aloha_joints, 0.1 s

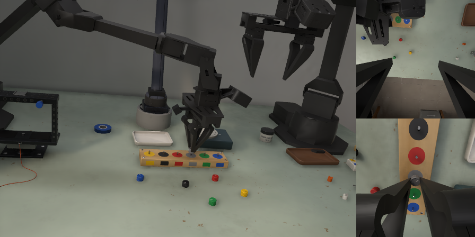R joints 72 47 50 1 82 -25, 226 65 42, -1 1 -100, -99 -12 1, 13. L joints 50 7 77 1 96 51, 310 166 242, -3 0 -100, -2 100 0, 66. Camera 893 -135 362, -91 21 -35, 18 98 13
[0.871, 0.128, 1.350, 0.024, 1.678, 0.894, 1.00, 1.263, 0.828, 0.880, 0.016, 1.426, -0.435, 0.20]

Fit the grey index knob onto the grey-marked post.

[0.871, 0.128, 1.350, 0.024, 1.678, 0.894, 1.00, 1.263, 0.831, 0.882, 0.016, 1.422, -0.435, 0.12]
